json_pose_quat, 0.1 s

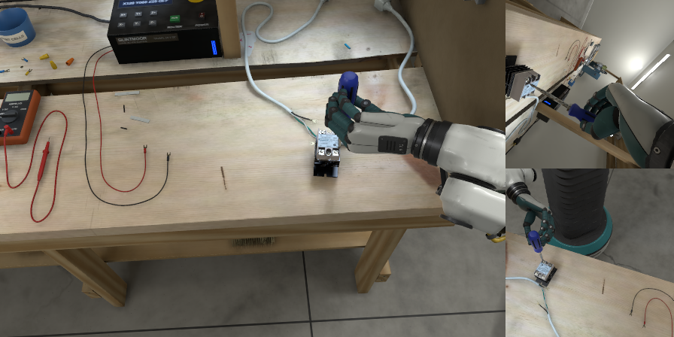R 497 -367 218, 87 -46 -18, 46 89 -7, 20, tips 16 27 125, 21 62 126, 3 63 125, -12 63 122, -27 58 109. Camera 275 58 770, 40 -36 -85, -73 -68 -6
{"arm": {"position": [0.497, -0.367, 0.218], "rotation": [0.615, 0.162, 0.751, -0.177], "gripper": 0.020, "thumb": [0.016, 0.027, 0.125], "index": [0.021, 0.062, 0.126], "middle": [0.003, 0.063, 0.125], "ring": [-0.012, 0.063, 0.122], "little": [-0.027, 0.058, 0.109]}}

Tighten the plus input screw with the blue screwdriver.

{"arm": {"position": [0.496, -0.370, 0.217], "rotation": [0.616, 0.144, 0.757, -0.162], "gripper": 0.005, "thumb": [0.014, 0.051, 0.116], "index": [0.021, 0.049, 0.122], "middle": [0.004, 0.057, 0.123], "ring": [-0.012, 0.060, 0.121], "little": [-0.026, 0.056, 0.108]}}
